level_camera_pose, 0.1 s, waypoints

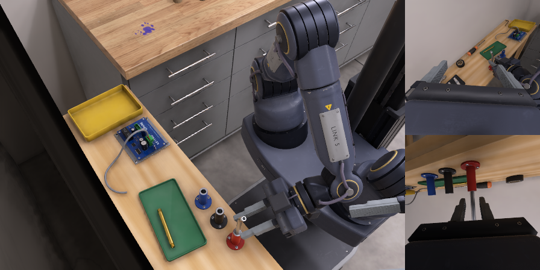R 95 753 309, -87 42 -26, 29 1 -96, 30. L 251 551 202, -89 45 6, 19 25 95, 110. Camera 836, 1 81 59, 100 -1 0
R524688327413542474529501404030 L563638300411545506519525595110

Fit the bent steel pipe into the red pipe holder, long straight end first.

R524688327413542474529501404051 L563638300411545506519526595110
